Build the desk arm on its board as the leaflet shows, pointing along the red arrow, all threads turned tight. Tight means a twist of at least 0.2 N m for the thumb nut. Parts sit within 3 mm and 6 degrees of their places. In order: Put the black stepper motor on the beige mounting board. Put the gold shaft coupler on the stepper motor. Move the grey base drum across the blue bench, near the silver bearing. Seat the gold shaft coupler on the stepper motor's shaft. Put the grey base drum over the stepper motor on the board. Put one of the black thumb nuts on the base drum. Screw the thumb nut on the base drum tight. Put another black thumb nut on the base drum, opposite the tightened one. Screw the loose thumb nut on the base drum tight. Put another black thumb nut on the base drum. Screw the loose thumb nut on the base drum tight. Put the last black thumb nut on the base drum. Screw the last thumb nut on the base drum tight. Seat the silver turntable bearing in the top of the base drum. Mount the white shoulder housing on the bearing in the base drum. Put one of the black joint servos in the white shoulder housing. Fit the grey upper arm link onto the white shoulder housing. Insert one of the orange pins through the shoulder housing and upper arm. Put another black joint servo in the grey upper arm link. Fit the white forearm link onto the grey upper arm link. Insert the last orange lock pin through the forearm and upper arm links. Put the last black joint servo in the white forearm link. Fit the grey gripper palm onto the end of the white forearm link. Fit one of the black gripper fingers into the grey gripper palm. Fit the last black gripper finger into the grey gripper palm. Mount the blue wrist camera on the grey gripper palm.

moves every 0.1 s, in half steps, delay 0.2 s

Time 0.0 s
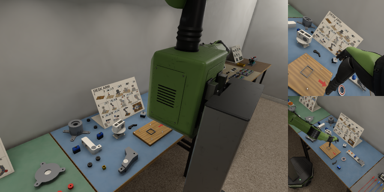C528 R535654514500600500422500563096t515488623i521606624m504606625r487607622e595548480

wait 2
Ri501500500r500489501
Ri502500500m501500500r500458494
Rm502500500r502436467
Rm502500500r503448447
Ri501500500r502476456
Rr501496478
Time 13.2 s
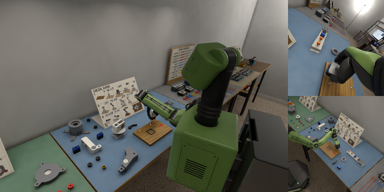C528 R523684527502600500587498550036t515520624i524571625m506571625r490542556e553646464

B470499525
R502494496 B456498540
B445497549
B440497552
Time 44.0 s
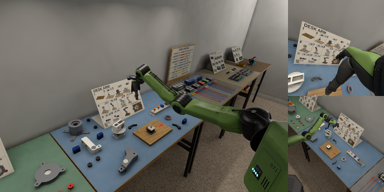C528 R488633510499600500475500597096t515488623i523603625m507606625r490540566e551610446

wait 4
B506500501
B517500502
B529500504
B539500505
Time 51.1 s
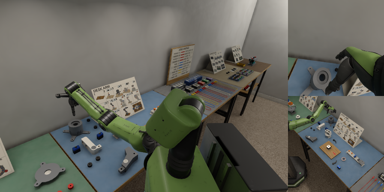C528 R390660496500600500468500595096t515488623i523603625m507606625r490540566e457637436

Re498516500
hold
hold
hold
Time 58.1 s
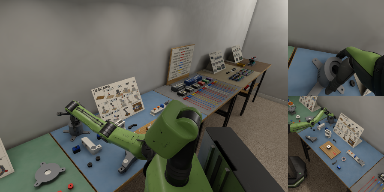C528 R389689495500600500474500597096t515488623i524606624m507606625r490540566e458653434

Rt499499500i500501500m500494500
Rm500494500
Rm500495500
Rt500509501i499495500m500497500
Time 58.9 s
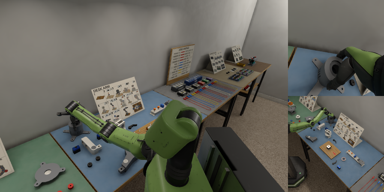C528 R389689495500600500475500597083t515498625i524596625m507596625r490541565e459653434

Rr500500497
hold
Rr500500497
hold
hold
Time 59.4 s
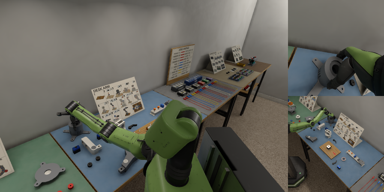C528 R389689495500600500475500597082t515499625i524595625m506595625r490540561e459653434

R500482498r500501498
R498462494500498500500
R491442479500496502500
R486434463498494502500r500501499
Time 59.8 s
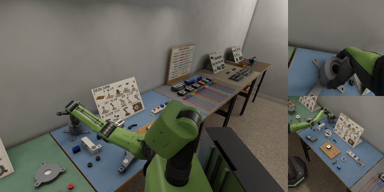C528 R389688495500600500475500597082t515499625i524595625m506595625r490541558e459653434

R484426447498494502500
R486422439498492502500
R487422429498490502500r500501499
R487428423498488502500
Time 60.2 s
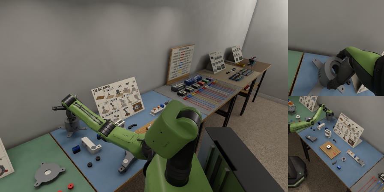C528 R386674487499600499471501596082t515499625i524595625m506595625r490542557e457651433

R486442415498484500500
R482456409498480500500
R479470402498476498500
R479480400500474498500
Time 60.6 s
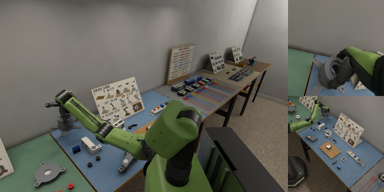C528 R383661471498600498462501592082t515499625i524595625m506595625r490543556e454651430

R481488400500474500500
R483494403500476500500
R486498415500478500500
R491498433500482500500
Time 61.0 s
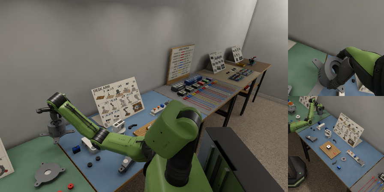C528 R379657451498600498446501584082t515499625i524595625m506595625r490543556e450655423

R495498462
hold
hold
hold
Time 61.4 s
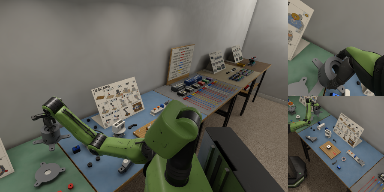C528 R377657439498600498438501578082t515499625i524595625m506595625r490543556e448658417

R500496498500500500500
hold
B497500501
B489500502
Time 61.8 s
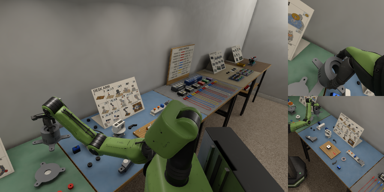C528 R377657439498600497438501578082t515499625i524595625m506595625r490543556e448658417

R502498500t501536498i498481501m501481499 B477500504
B464500505
B453500507
B443500508
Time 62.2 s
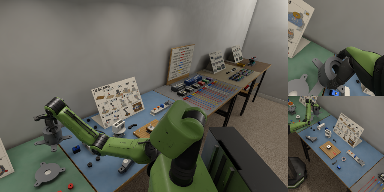C528 R382658438499600497437501578082t515499625i524595625m506595625r490543556e452658417

B437499510
B433499511
B432499511
B432499509
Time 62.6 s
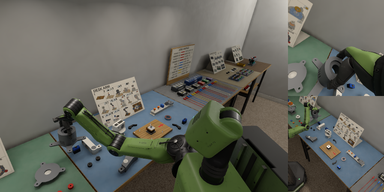C528 R403657437499600497435501576082t514499625i524595625m507595625r490543556e472658417

B436499509
B442500508
B450500507
B461500507
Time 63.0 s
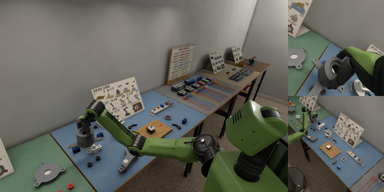C528 R428657436498600497433501574082t514499625i524595625m507595625r490543556e496658418

B472500506
B485500502
B494500496
B496500484
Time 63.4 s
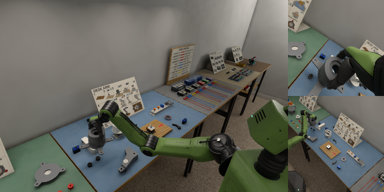C528 R441657435498600497432501573082t514499625i524595625m507595625r490543556e512658419

B491500468
R506496504 B485501452
B480501439
B477501431
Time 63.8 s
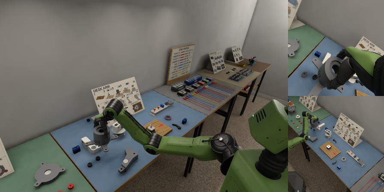C528 R448658445499600498436501577082t514499625i524595625m507596625r490543556e518658423

R500498500t503536498i498480501 B475502427
B475502425
B476502427
B478501435
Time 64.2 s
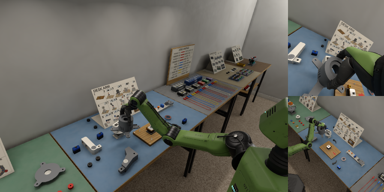C528 R482657475498600498453501588082t515499625i524595626m507595625r490543556e543658439

B482501445
R498498496 B486501458
B491500473
R498500498
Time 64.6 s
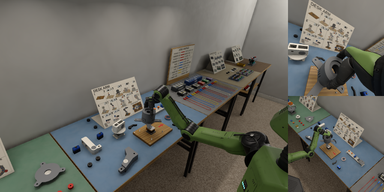C528 R516657496498600498469501595082t515498625i524595626m507595625r490543556e571658450

R496500496
hold
hold
hold
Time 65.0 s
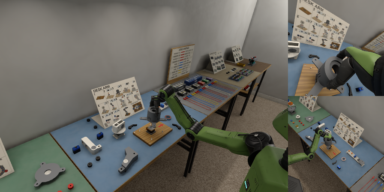C528 R521657499497600498472501596082t516498625i524595626m507595625r490543556e579658451

hold
hold
R498504500
R496530502
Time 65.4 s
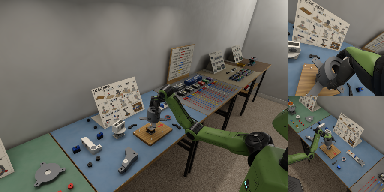C528 R522657498497600498472501596082t516498625i524595626m507595625r490543556e578658451

R494560504502502498500
R492582503
R494586502502500498500t500536498m500481498
R498574500
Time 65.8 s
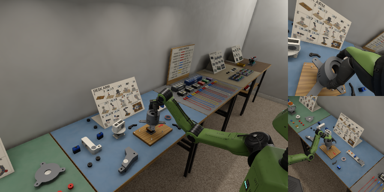C528 R521663499498600499473501596082t516498625i524595626m507595625r490543556e580662451

R500554498500500498500
R500528498
R500510498500500500500
hold
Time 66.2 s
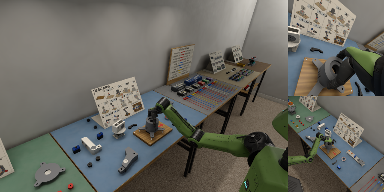C528 R520678499500600500473500596082t515498625i524595626m507595625r490543556e584669449

hold
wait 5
R498498500
hold
Rt502536498
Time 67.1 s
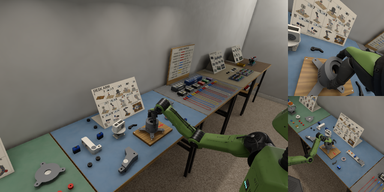C528 R520680499500600500473500596082t515498625i524595626m507595625r490543556e584670448

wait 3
R500500498500502502500
hold
R500502498
R500502498
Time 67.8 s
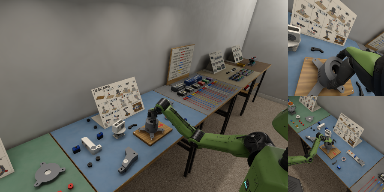C528 R520680499499600500473500596082t515498624i524595626m507595625r490543556e584670448

R500504498
R500506500
R500508500
R498510500
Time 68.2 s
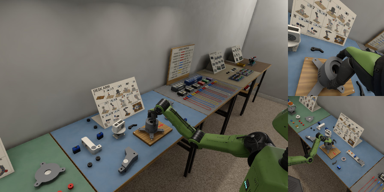C528 R520680499499600500474500596082t515498624i524595626m507595625r490543556e584670448

R498512500
R498516500
R498518500
R498522500
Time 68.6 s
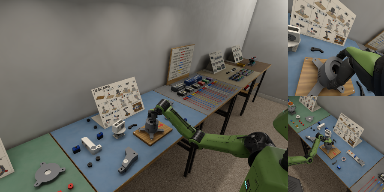C528 R520681499498600500474499596082t515498624i524595626m507595625r490543556e585671448

R498526500
R498502502498500500500
R496500502498500498500t503537498
hold
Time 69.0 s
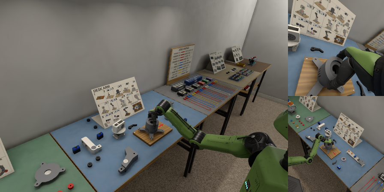C528 R520681499497600501474498597082t514498624i524595626m506595625r490543556e586672448

hold
hold
hold
R496502500498500498500
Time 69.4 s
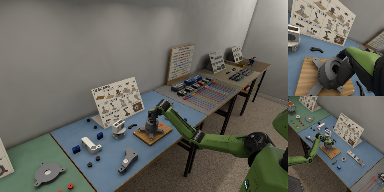C528 R520681499498600501474498596082t515498624i524595626m506595625r490543556e585671448

R496502498
R498500498
hold
R500500496
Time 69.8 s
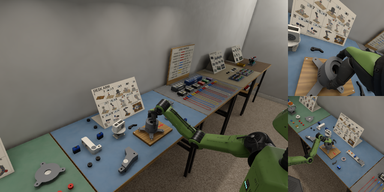C528 R520681499498600500474499596082t515498624i524595626m506595625r490543556e585671448

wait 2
R498498498
hold
R500498496
R500500496
R500500498
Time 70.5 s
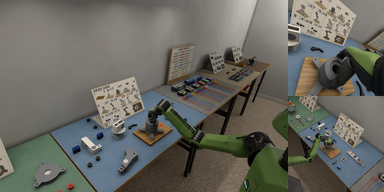C528 R520681499499600500473499596082t515498624i524595626m506595625r490543556e585671448

hold
R498500500
hold
R498498500
hold
R498500502
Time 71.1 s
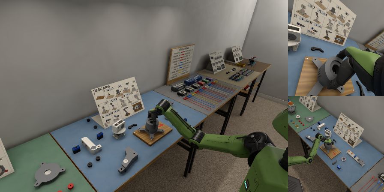C528 R520681499499600500473499596082t515498624i524595626m507595625r490543556e585671448

hold
R498500502
hold
hold
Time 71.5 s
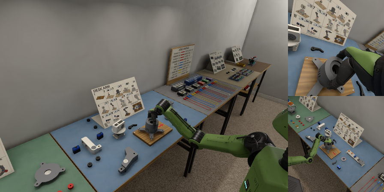C528 R520681499499600500473499596082t515498624i524595626m507595625r490543556e585671448

R498500500
R498498500
hold
hold
R500500498
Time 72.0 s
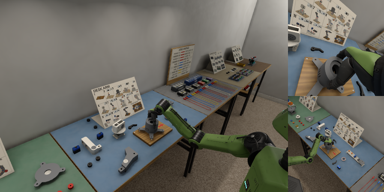C528 R520681499499600500474500596082t515498624i524595626m507595625r490543556e585671448

hold
R500498496
R500498498
hold
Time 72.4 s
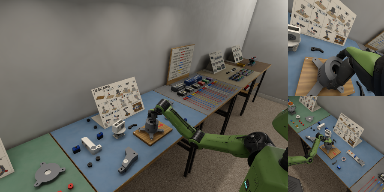C528 R520681499499600500474500596082t515498624i524595626m507595625r490543556e585671448

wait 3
R500500498
R502500498
hold
hold
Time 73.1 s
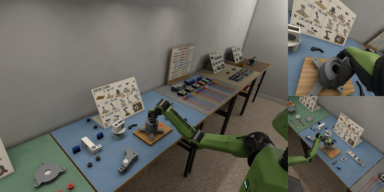C528 R520681499499600500474500596082t515498624i524595626m507595625r490543556e585671448

R500500498
hold
R500500496
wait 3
R500500500
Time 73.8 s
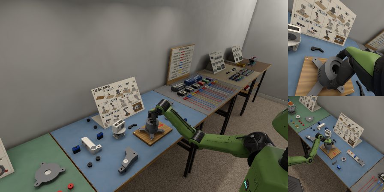C528 R520681498499600500473499596082t515498624i524595626m507595625r490543556e585671448

hold
hold
R498500502
hold
hold
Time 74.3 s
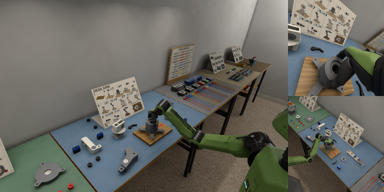C528 R520681499499600500473499596082t515498624i524595626m507595625r490543556e585671448

R498498502
hold
R498500502
hold
